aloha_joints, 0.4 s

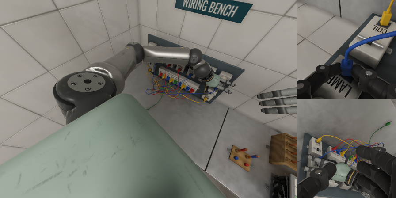R joints 130 40 -108 109 -58 36 22, 500 -74 1299, 5 44 -89, -87 46 18, 27, tips 0 -23 145, 23 21 146, 0 21 146, -23 21 146. L joints 69 42 -75 99 -44 -26 53, 686 91 1080, 61 -39 -69, -8 83 -55, 8, tips 0 14 143, 23 -78 145, 0 -12 146, -23 -84 143. Torso joints 859. Base. Camera 93 54 1573, 35 42 -84, 77 -64 0
[1.209, 0.736, -1.310, 1.720, -0.776, -0.459, 0.926, 0.07, 0.000, 0.014, 0.143, 0.023, -0.078, 0.145, 0.000, -0.012, 0.146, -0.023, -0.084, 0.143, 2.274, 0.706, -1.887, 1.905, -1.010, 0.634, 0.385, 0.21, 0.000, -0.023, 0.145, 0.023, 0.021, 0.146, 0.000, 0.021, 0.146, -0.023, 0.021, 0.146, 0.859, 0.000, 0.000, 0.000]

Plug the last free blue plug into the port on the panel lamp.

[1.206, 0.734, -1.309, 1.727, -0.781, -0.468, 0.934, 0.00, 0.000, -0.017, 0.124, 0.023, -0.078, 0.145, 0.000, 0.035, 0.109, -0.023, -0.088, 0.140, 2.276, 0.709, -1.885, 1.911, -1.011, 0.633, 0.389, 0.21, 0.000, -0.023, 0.144, 0.023, 0.022, 0.146, 0.000, 0.022, 0.146, -0.023, 0.022, 0.146, 0.859, 0.001, 0.000, 0.000]
